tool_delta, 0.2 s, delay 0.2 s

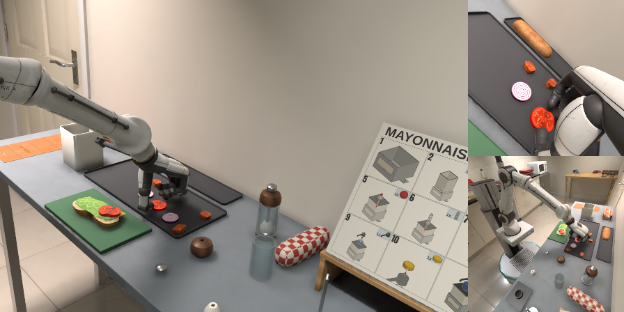R -161 622 1041, 0 100 -1, 51 1 86, 28, tips 23 32 155, 23 101 156, 9 62 105, -14 57 94, -30 55 85. Base. Camera 632, 3 40 92, 100 -8 0

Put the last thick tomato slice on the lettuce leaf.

R501499515500500500499t500500500i500500500m500499500r500500499l500500500 B500500500
